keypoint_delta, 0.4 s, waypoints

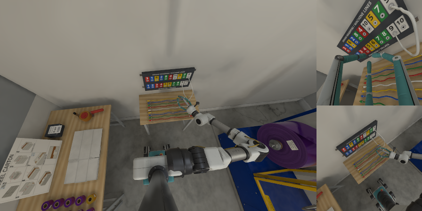R 196 893 531, -51 17 84, 29 96 -2, 22, tips 0 -17 199, 15 8 199, -15 8 199. Base. Camera 1137, -1 89 45, 100 1 0

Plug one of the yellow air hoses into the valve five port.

R369562567466538466465529459t500500500i500500501m500501500 B500500500
